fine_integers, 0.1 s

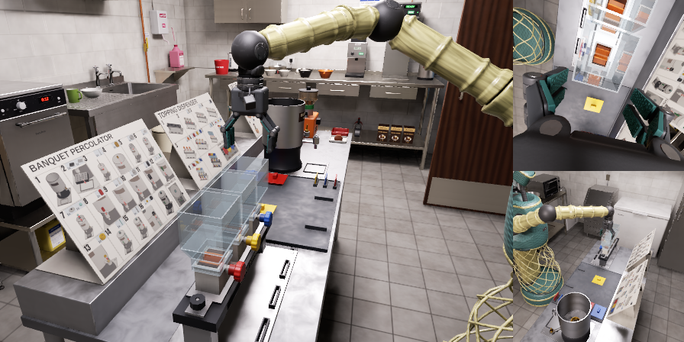R 834 2 336, 0 0 -100, 100 -8 0, 100. Base. Camera 642 829 614, 19 -91 -38, -98 -21 0
83376,171,33569,-23110,-21255,-70,9979,0,0,0

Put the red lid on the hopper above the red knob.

83479,-4556,32141,-23112,-21241,-26,9978,-3,2,-2
